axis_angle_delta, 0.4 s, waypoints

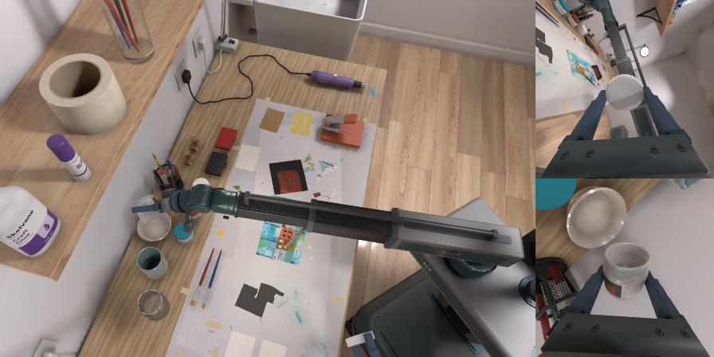R 805 -794 121, 66 -54 -53, 73 25 64, 66. L 486 -141 248, -26 -97 0, -25 7 97, 66. Camera 741 -158 1252, -25 -41 -88, -87 50 1

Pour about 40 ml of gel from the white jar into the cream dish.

right position: 0.4 0.2 0.1; rotation: -0.72 0.45 0.53 5.3; gripper: 5.6
left position: 0.0 0.0 0.0; gripper: 5.6
